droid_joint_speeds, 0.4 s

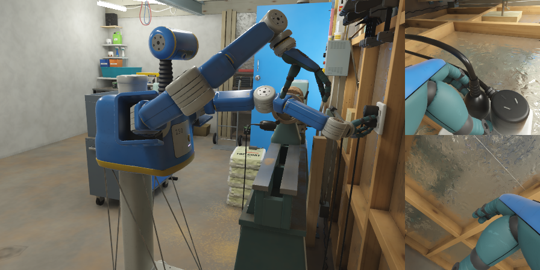R joints 101 59 -51 90 -100 100 -129, 595 -146 1285, 0 0 -100, 100 0 0, 96, tips 15 -12 123, 21 106 124, 4 106 125. L joints 96 31 -111 46 38 -76 -107, 842 313 1144, 79 47 38, 4 -67 74, 53, tips 15 -13 125, 21 -81 125, 4 -81 125. Torso joints 584. Base. Camera 647 -1057 1373, -37 90 -24, 93 38 1

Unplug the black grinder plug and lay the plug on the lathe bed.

[0.00, 0.00, 0.00, 0.00, 0.00, 0.00, 0.00, 0.00, 0.000, 0.000, 0.000, 0.000, 0.000, 0.000, 0.000, 0.000, 0.000, 0.00, -0.01, 0.00, -0.01, 0.00, 0.00, 0.00, 0.60, 0.001, -0.019, 0.001, 0.000, 0.018, 0.000, 0.000, 0.022, 0.000, 0.000, 0.000, 0.000, 0.000]
